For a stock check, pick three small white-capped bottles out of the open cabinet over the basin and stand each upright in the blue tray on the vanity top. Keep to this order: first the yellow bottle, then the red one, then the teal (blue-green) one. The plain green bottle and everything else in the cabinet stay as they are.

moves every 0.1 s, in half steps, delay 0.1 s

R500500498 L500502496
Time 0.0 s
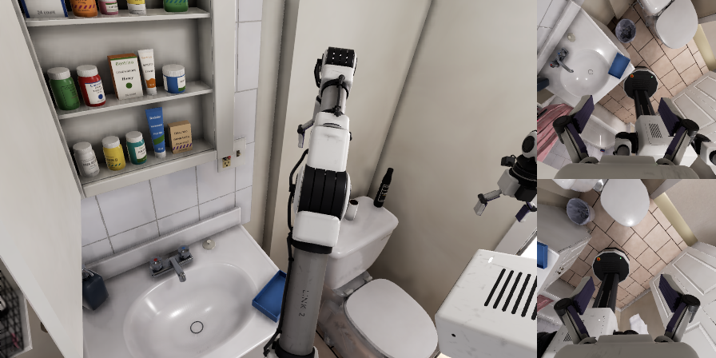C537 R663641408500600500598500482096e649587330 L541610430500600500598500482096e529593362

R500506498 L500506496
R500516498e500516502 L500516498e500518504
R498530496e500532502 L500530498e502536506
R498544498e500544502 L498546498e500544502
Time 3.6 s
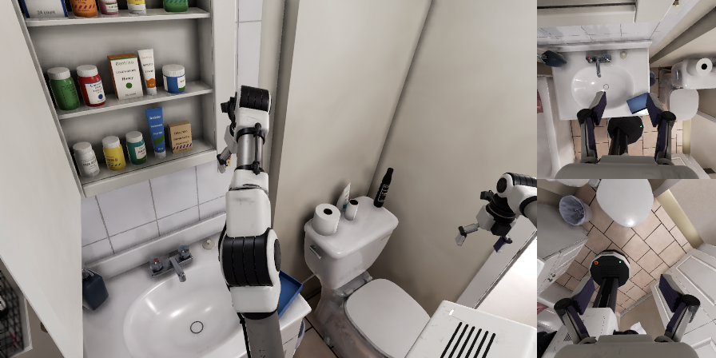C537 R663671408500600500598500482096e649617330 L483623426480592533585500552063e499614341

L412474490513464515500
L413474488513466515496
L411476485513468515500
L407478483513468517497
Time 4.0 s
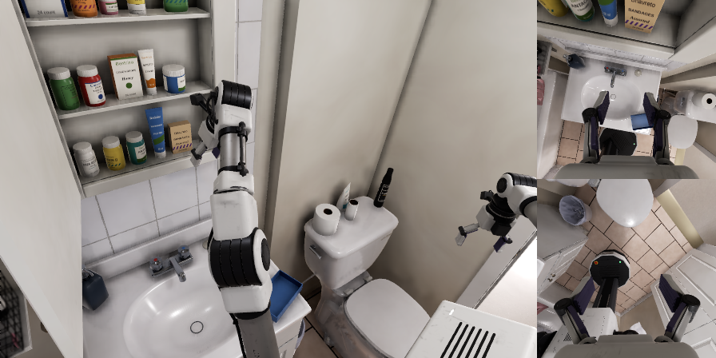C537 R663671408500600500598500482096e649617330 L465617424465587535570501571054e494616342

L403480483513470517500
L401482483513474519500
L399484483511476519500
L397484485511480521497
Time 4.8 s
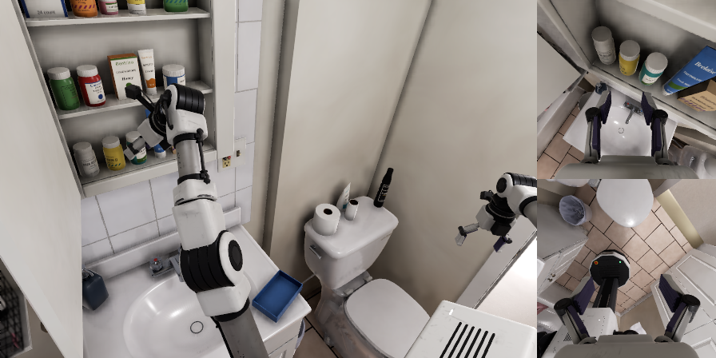C537 R663671408500600500598500482096e649617330 L426611419438571533546500589048e482621343

L482496497502498506500
hold
L500500498
hold
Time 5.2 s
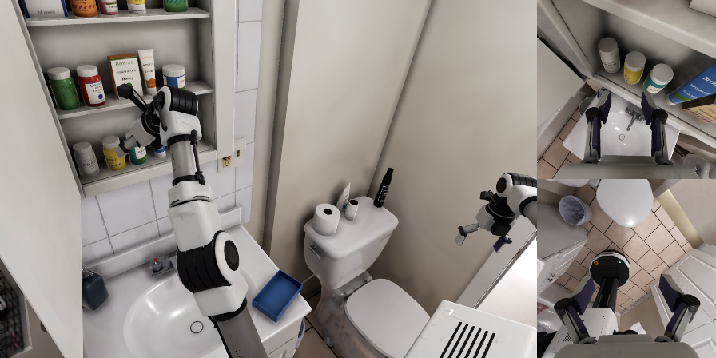C537 R663671408500600500598500482096e650617331 L422611419435569533545500589048e480622344

hold
L492504504502504504497
L477510513504510506500
L463516520506518508500
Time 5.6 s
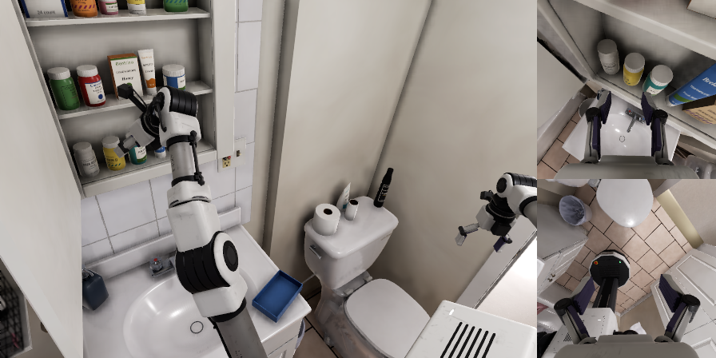C537 R663671408500600500598500482096e649617331 L421611420435567535547500588046e480622343

L455518526507522510500
L455516528509522512500
L461512528509520512500
L467506526507520510500
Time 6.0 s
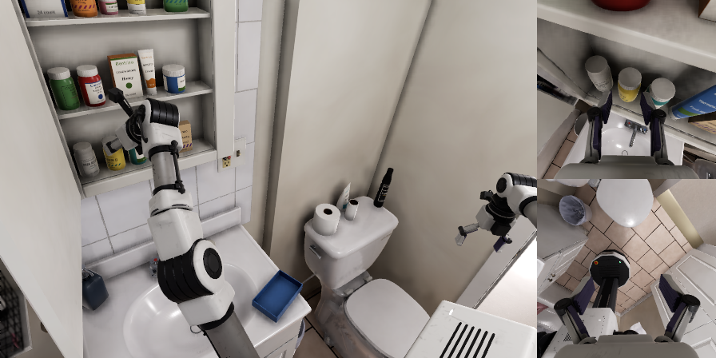C537 R663671408500600500598500482096e650617331 L412614426436561547559500581045e473624340

L469500522508518508500
L475498519506512506500
L479500515504506504500
L490500509
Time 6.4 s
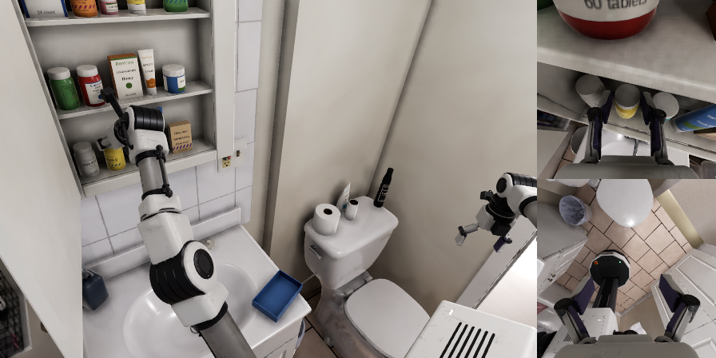C537 R663671408500600500598500482096e650617331 L406615431438556556567500574045e469628342

L498498502502502502500
L502498498
L502498496502500500460
L502500496502500500460
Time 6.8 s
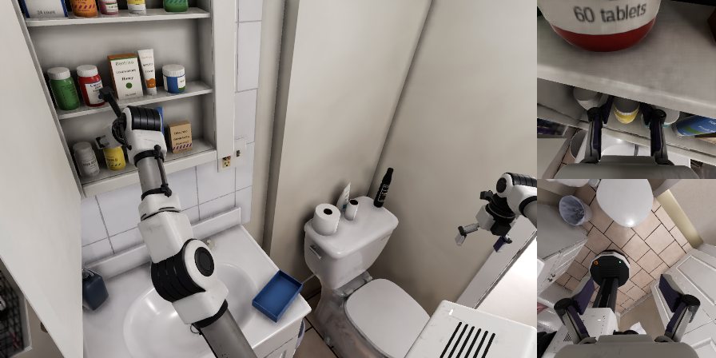C537 R663671408500600500598500482096e649617331 L405615432438555557568500573045e469629343

L502500498500500500460
L500500496500500500490
L500500498500500500490
L502494496500500500490
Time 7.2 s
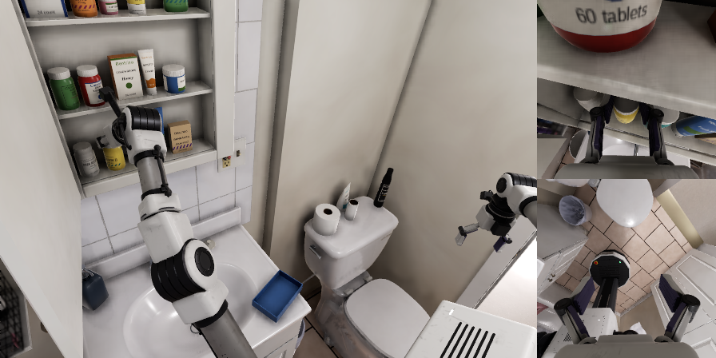C537 R663671408500600500598500482096e650617331 L405615432438555557568500573040e469629344

L504486494
L517482485498494498500
L531484472496488496500
L542488460494480494500
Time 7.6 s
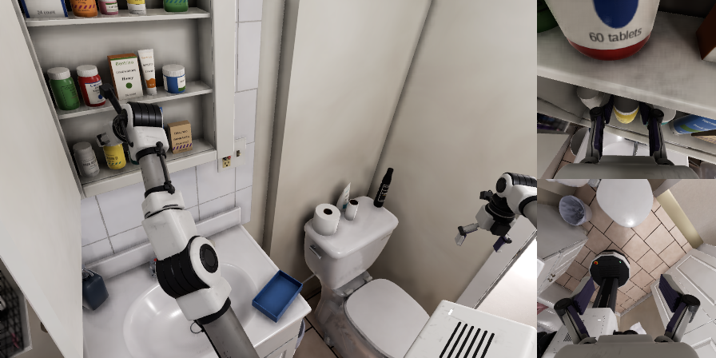C537 R663671408500600500598500482096e650617331 L406612431438556555566500575040e471628345

L546492456493474490500
L546496458493472488500
L542498462493474488500
L532498470494480492500
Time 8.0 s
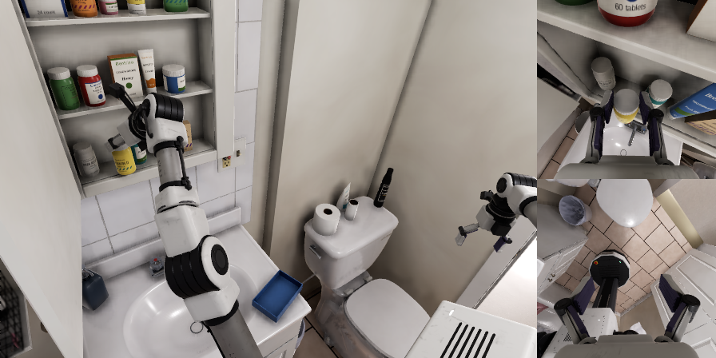C537 R663671408500600500598500482096e649617331 L415611423433562541552500585040e476624342

L521498477496486494500
L511500487
L504500494498498498500
L502500496
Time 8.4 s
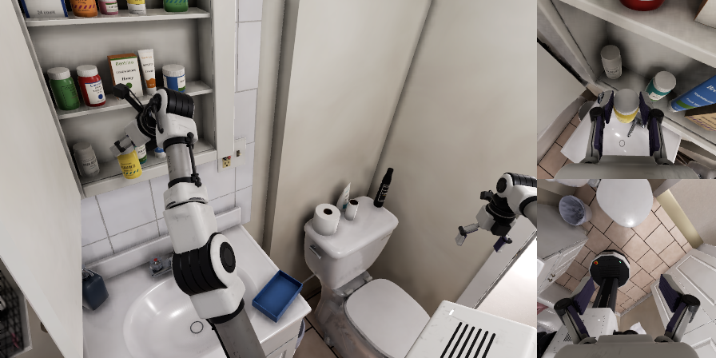C537 R663671408500600500598500482096e649617331 L419610419433565534545500589040e479622343

hold
hold
hold
L523508489498488498500
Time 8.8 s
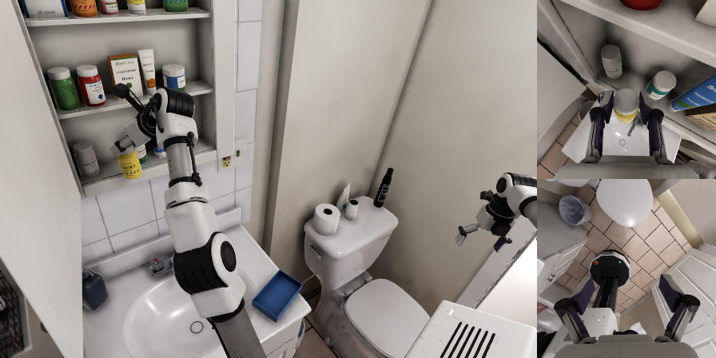C537 R663671408500600500598500482096e650617331 L419610419433566534545500589040e479622343

L547516482496478494500
L571530482494468494500
L583544486494464492500
L586556494496464496500
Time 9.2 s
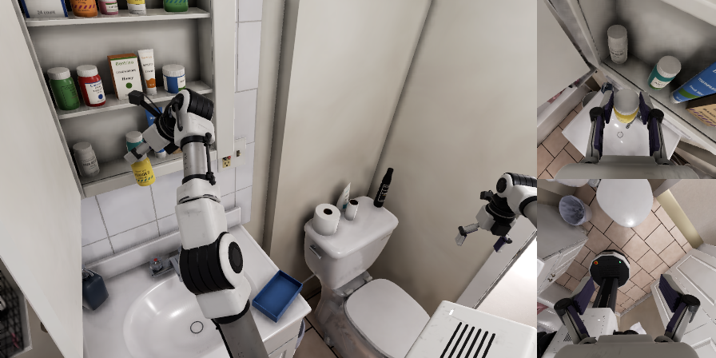C537 R663671408500600500598500482096e649617331 L429615417430568521529501596040e482620342

L588566502498466498500
L588572502500468500500
L588576500502472502500
L588578496502478502500
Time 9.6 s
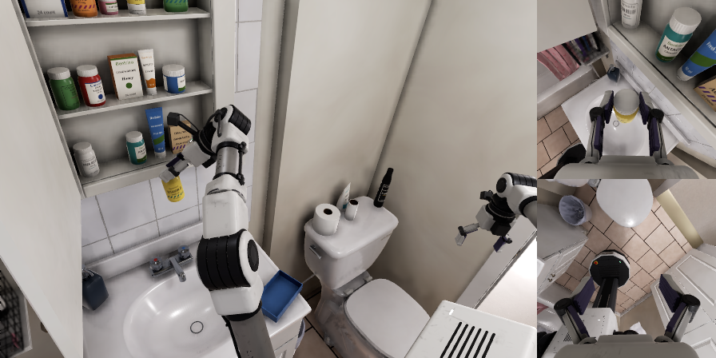C537 R663671408500600500598500482096e649617331 L447628418427568503506502600040e489617342

L588578492502482502500
L589582488500486500500
L587582484500488500500
L587582482500492498500
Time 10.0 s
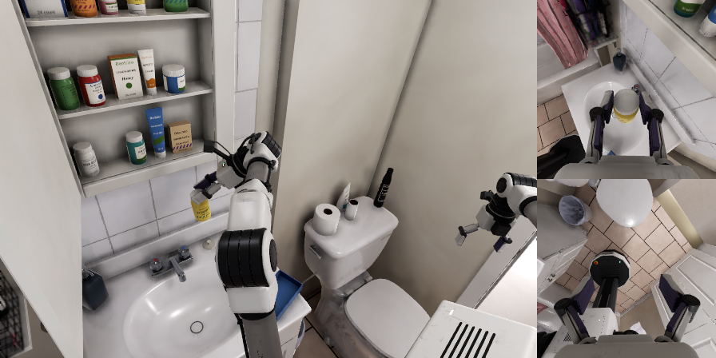C537 R663671408500600500598500482096e649617331 L465644417424565495494501600040e498614341

L587582480502494498500
L587582478502496496500
L587582476500494496500
L587582476500494496500
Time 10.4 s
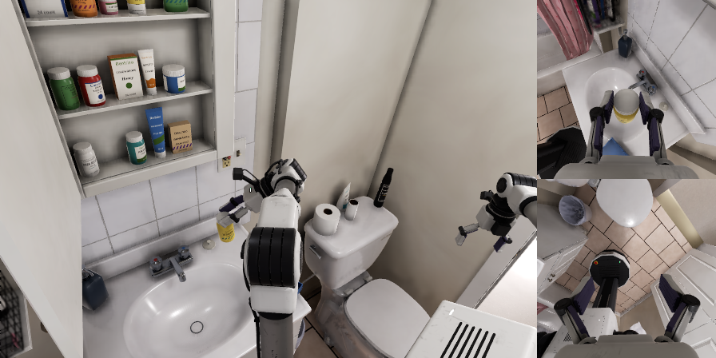C537 R663671408500600500598500482096e649617331 L482661413424565493490500600040e509612340

L585580478500492496500
L587580478500492496500
L585580480500490498500
L583584482500488498500
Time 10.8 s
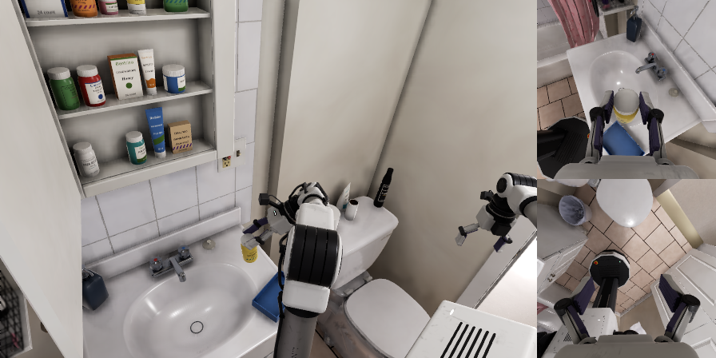C537 R663671408500600500598500482096e649617331 L500677409425565489485500599040e526612342

L579590486500488496500
L571594488500488496500
L563598487500488498500
L551596491500488498500
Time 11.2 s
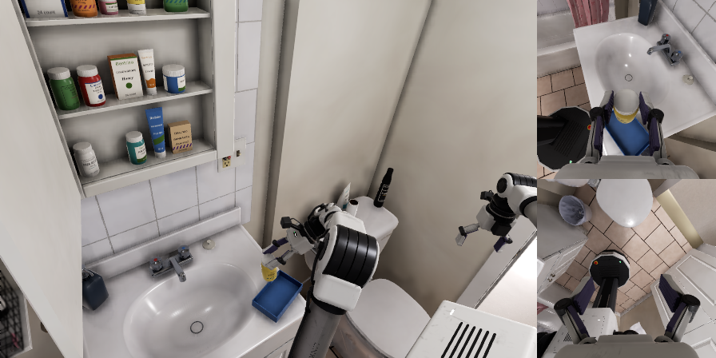C537 R663671408500600500598500482096e649617331 L516695406426565483477500597040e544618348

L536586492500490496500
L524568495500492496500
L512546497
L506524498
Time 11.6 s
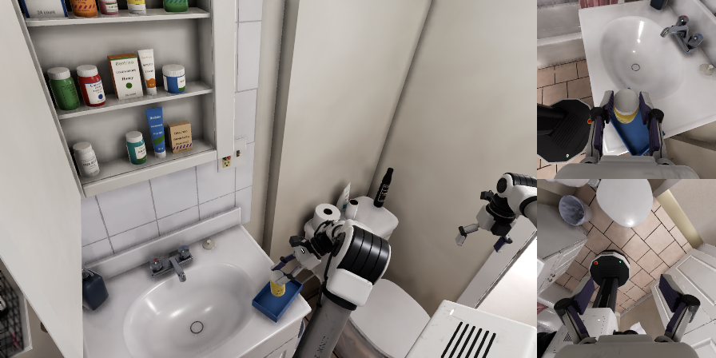C537 R663671408500600500598500482096e649617330 L522711405427565478471500596040e554626355

hold
L500502498
hold
hold
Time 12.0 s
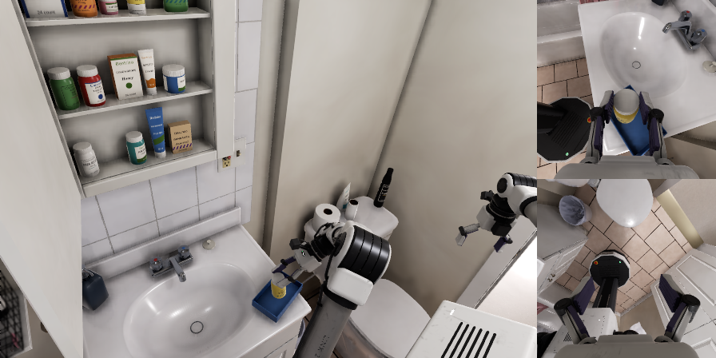C537 R663671408500600500598500482096e649617330 L523713405428565478471500596040e555627357

hold
hold
L498502496
hold
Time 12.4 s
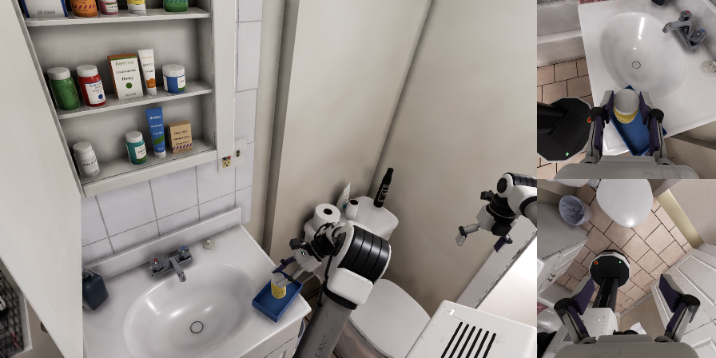C537 R663671408500600500598500482096e650617330 L523713405428565478471500596040e555627357

hold
hold
L488506497498500506500
L476512495495500512500
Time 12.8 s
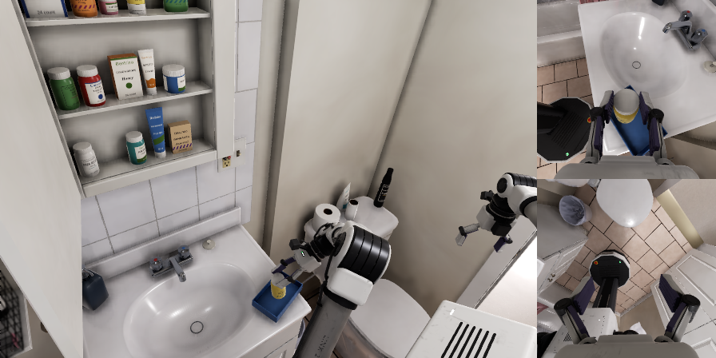C537 R663671408500600500598500482096e650617330 L523713405428565478471500596040e555627357

L466524494495500518500
L464534494495500520500
L476542495497500514500
L490544497
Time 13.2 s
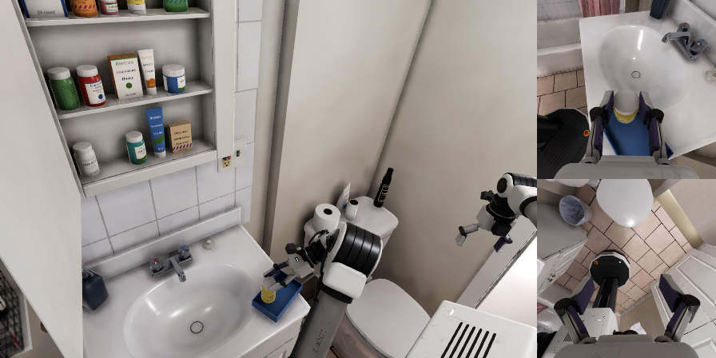C537 R663671408500600500598500482096e650617330 L516718404421555475470500595040e553631362

L498540498
L500534496500500500510
L500520498
hold
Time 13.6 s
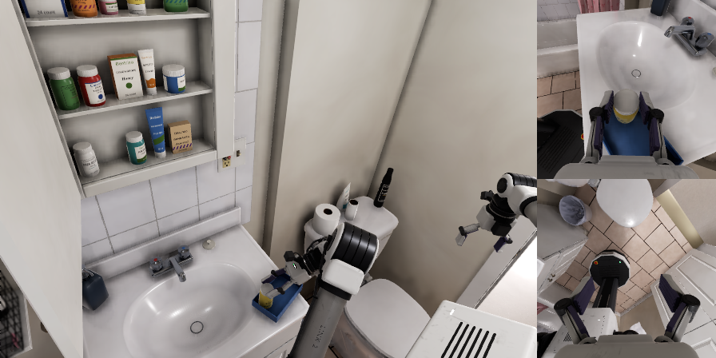C537 R663671408500600500598500482096e649617330 L516726404420554475470500595046e554635368

hold
hold
hold
R500498498 L500498498
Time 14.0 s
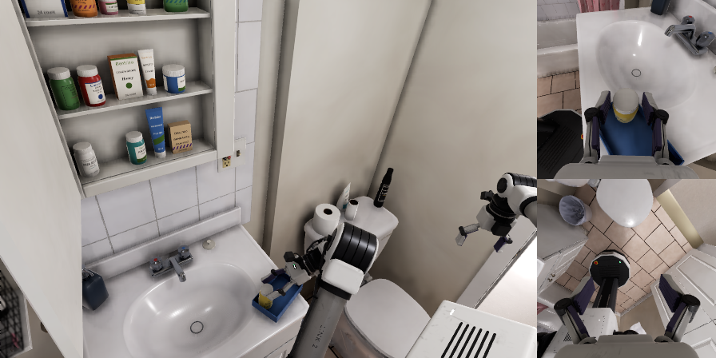C537 R663671408500600500598500482096e649617330 L516726404420554475470500595050e554636368

R500490498e500490502 L500490498e500490500
R498476498e500476502 L498478498e500476502
R498464498e500462502 L498466498e500464502
R498454496e500458502 L498456496e500456500
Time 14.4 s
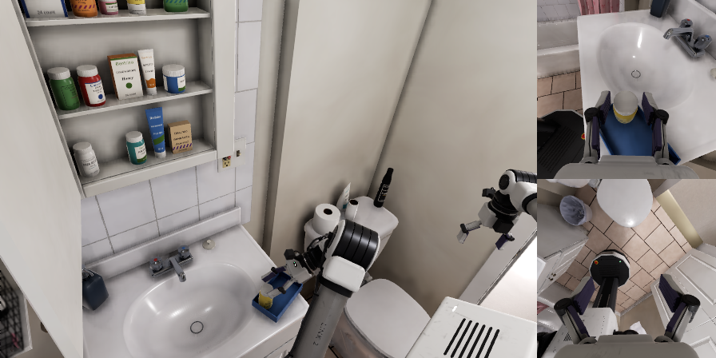C537 R663667408500600500598500482096e650615330 L516722404420554475470500595050e554633368

R500444498e500456502 L500444498e498450494
R500446498e500456502 L500446498e498450496
R500454496e500456502 L500452498e500454500
R498458498e500456502 L498458498e500458502
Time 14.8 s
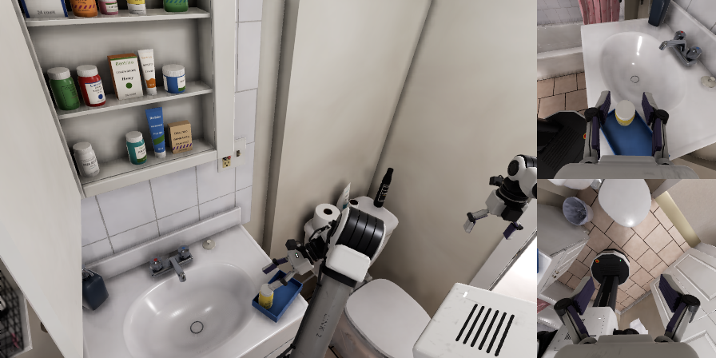C537 R663656408500600500598500482096e649606330 L516711404420554475470500595050e554623367

R498458498e500458502 L500458498e500458502
R498456498e500458502 L500458498e500458502
R500460496e500458502 L500462498e500460504
R500460498e500458502 L498460498e500460504
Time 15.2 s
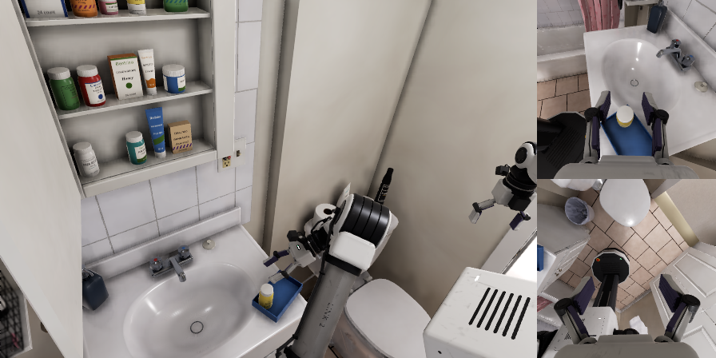C537 R663647408500600500598500482096e649597330 L516702404420554475470500595050e554614367

R500458498e500458502 L498456498e498456502
R498458498e500458502 L498458498e500456502
R498458496e500458502 L500460498e500460502
R498458498e500458502 L500460498e500460502
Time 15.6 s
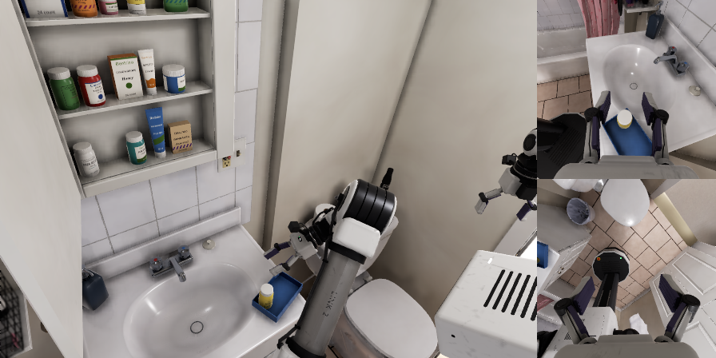C537 R663638408500600500598500482096e650588330 L516694404420554475470500595050e554605367

R500458498e500458502 L500458498e500458502
R500462498e500456502 L498462498e500460504
R498472496e500458502 L498472498e502466508
R498484496e500474502 L500484498e502480506
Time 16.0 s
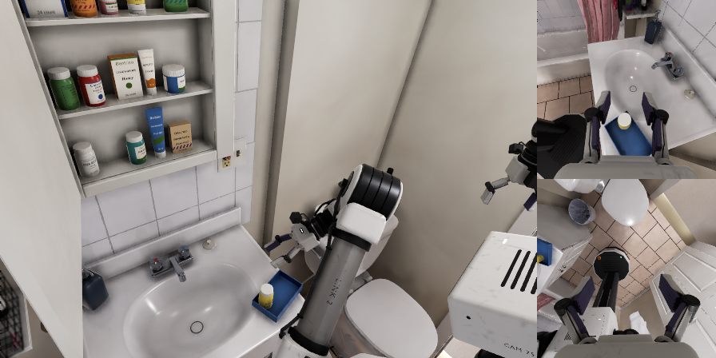C537 R664630408500600500598500482096e650578330 L516685404420554475470500595050e554596367

hold
L500500498
R500500498
hold
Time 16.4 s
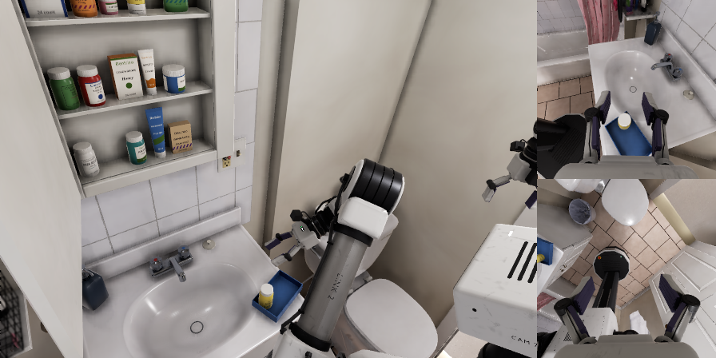C537 R663629408500600500598500482096e649575330 L516684404420554475470500595050e554594368

hold
L484480499500504500500
L468458502500508498500
L452432506500512498500
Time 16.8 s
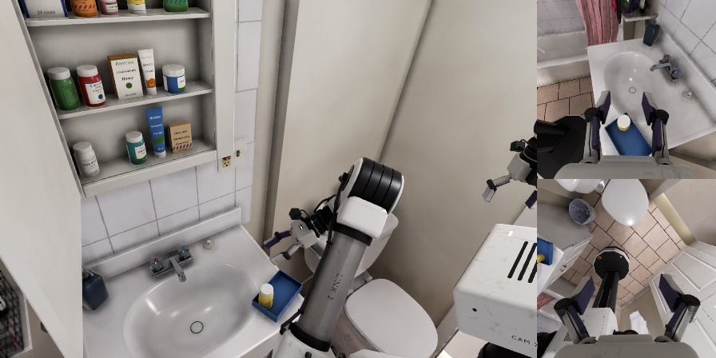C537 R664629408500600500598500482096e649575330 L514681404419554476472500596050e553593367

L440418507500514498500
L435410509500516500500
L433408511500516500500
L433406511500516500500
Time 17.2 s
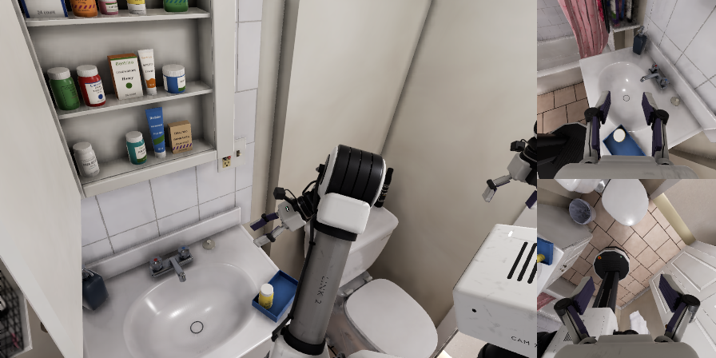C537 R663629408500600500598500482096e650575330 L502664406419556485482501598050e540581359

L433406513500516500500
L433406513502514502500
L433406515502512502500
L433406519500510500500
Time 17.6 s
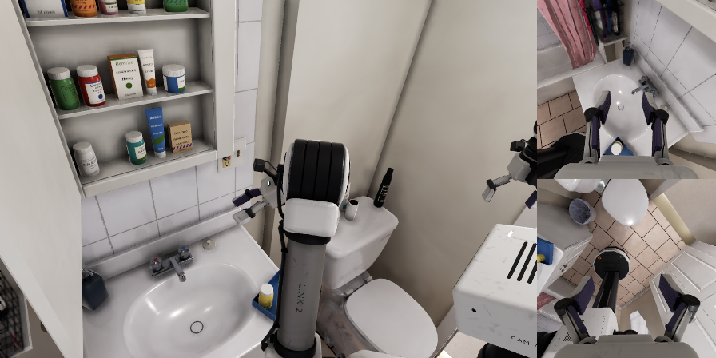C537 R663629408500600500598500482096e650575330 L488645409418557493492500600050e522573349

L435406519
L433404521500504502500
L433404521
L433404521500502502500
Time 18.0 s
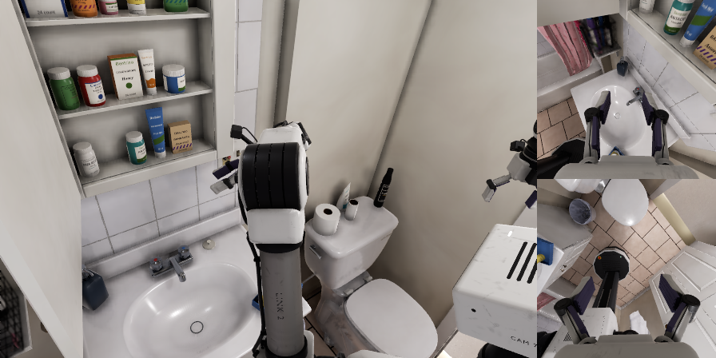C537 R663629408500600500598500482096e650575330 L474625414419558496496501600050e506571342

L435404521500502502497
L435404519500502500500
L435402517500506500500
L433404513500510500500
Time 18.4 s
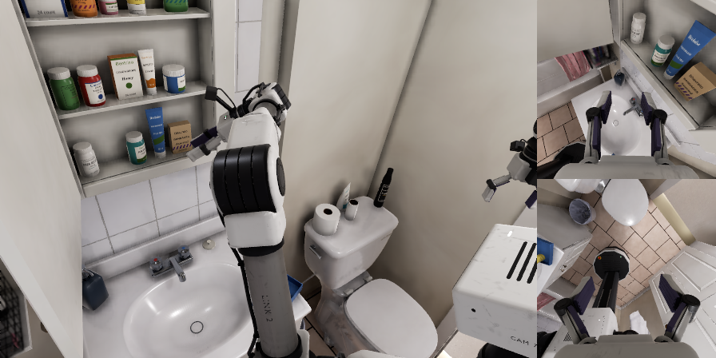C537 R663629408500600500598500482096e650575330 L460606418420560497497501600047e497573341

L433406509500514500500
L430404506500518500500
L426408504500522502500
L422414502502526502500
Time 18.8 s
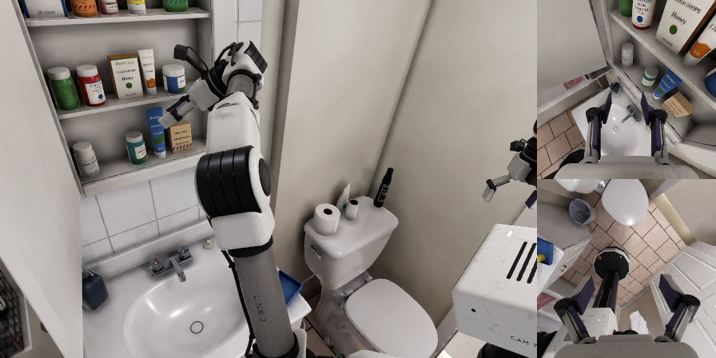C537 R663629408500600500598500482096e650575330 L446586420422562505508502600047e491574342

L422418502502530504500
L426430500504530506500
L432442501504530508500
L448460499504526508500
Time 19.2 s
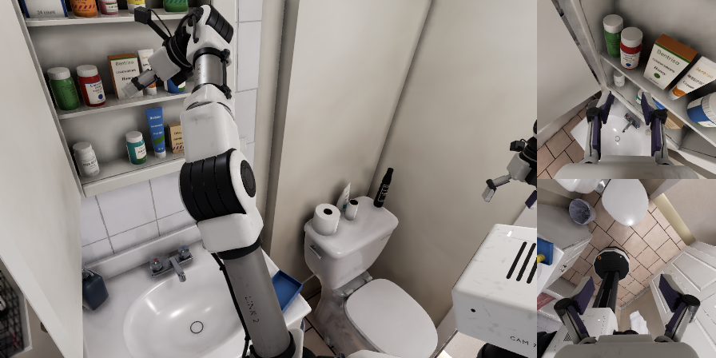C537 R663629408500600500598500482096e650575330 L431571421424561522528501596047e486577342

L466474498504518506500
L484488497504510504500
hold
L502498498
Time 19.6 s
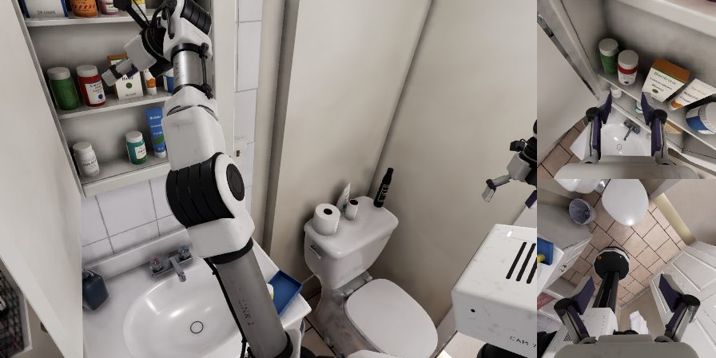C537 R663629408500600500598500482096e650575330 L424566421425558531538500592047e482578340

L502498498500500502500
hold
L492502500502502502500
L474504507502504506500
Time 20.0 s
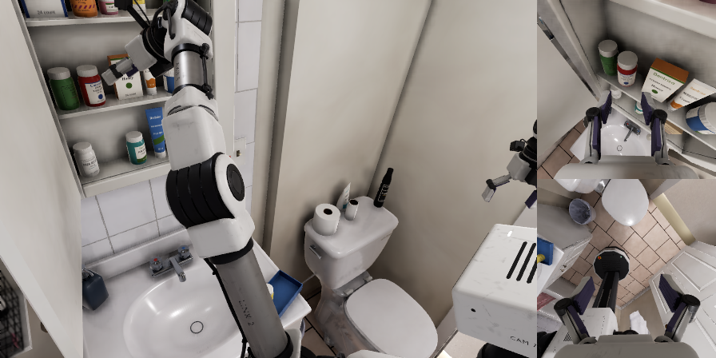C537 R663629408500600500598500482096e650575330 L424566421424557531539500592047e482578340

L453506512504504508500
L437506519505506512500
L433506523507508514500
L439504523507506512500
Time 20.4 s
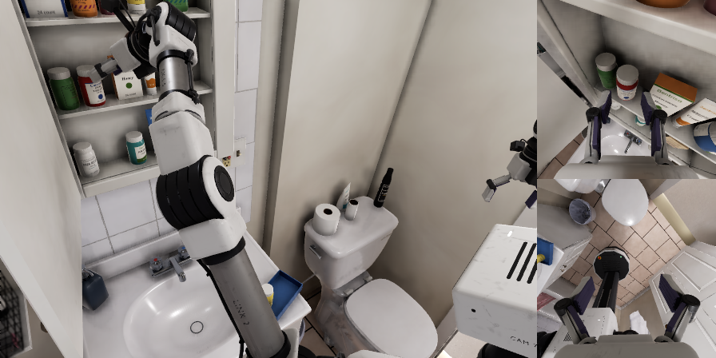C537 R663629408500600500598500482096e650575330 L414567425422552536542501591047e478580342

L453500518505504510500
L469500512
L484498509502502504497
hold
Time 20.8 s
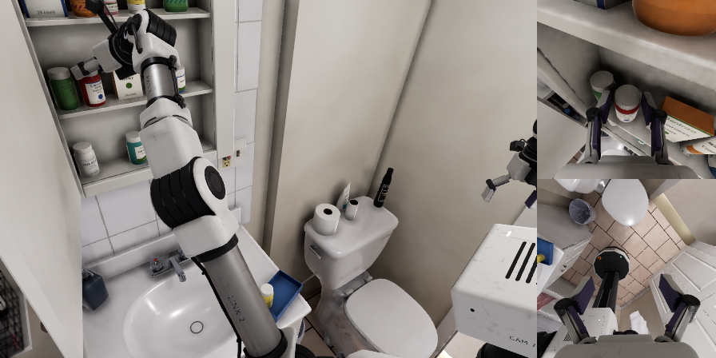C537 R663629408500600500598500482096e650575330 L404568429421547539544501590047e474584346

L500500500
hold
hold
L502500496500500500460
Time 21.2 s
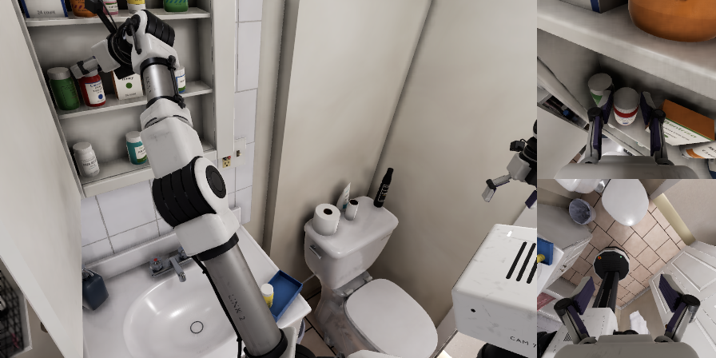C537 R663629408500600500598500482096e650575330 L404568430420546540545500589044e474585348

L502500496500500500460
L502500496500500500490
L502500496502500500490
L502498496502500500490
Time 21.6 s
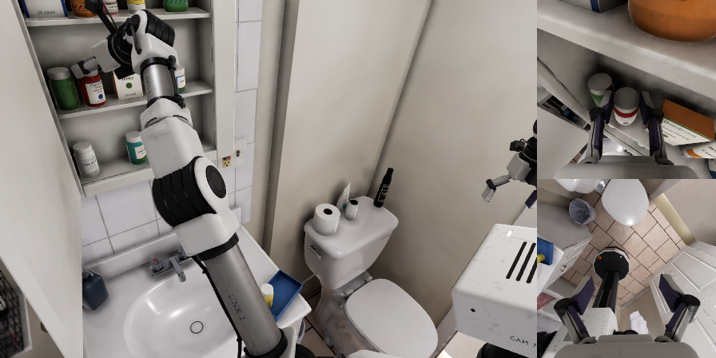C537 R663629408500600500598500482096e650575330 L404568430421546540545500589040e474585348

L502492496
L504486496
L517484489498498500500
L533486482498496498500
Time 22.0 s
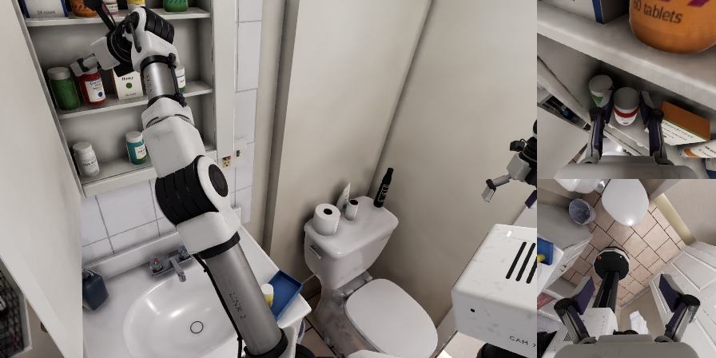C537 R663629408500600500598500482096e649575330 L404566430421546540545500589040e475585349

L551488473496490492500
L562490465495486488500
L562492467493486486500
L556496471495486486500
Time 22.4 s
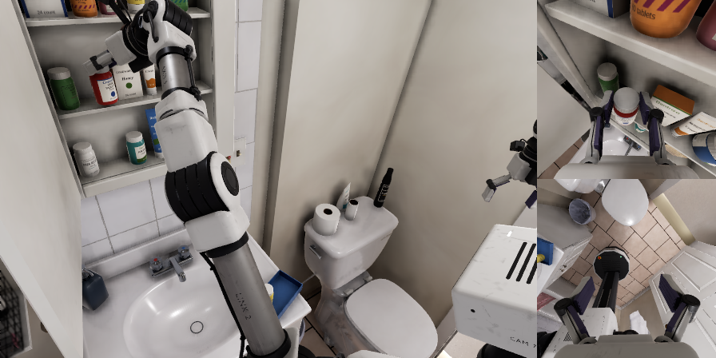C537 R663628408500600500598500482096e649575330 L414563424421551533538500592040e479582347

L541498478497490490500
L527500483498492494500
L513500489498496496500
hold
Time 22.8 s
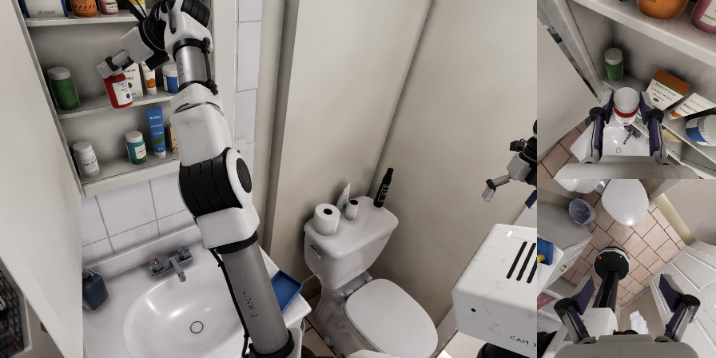C537 R663629408500600500598500482096e649575330 L422563421422557527532500595040e484580347

hold
hold
L502500496
hold
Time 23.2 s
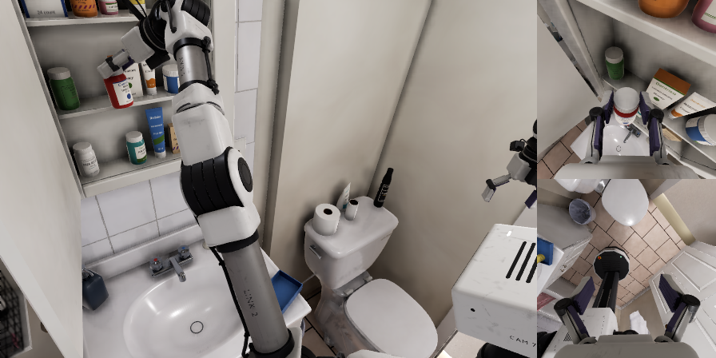C537 R663629408500600500598500482096e649575330 L422563421422557526532500595040e485580348

hold
L504500494
hold
hold
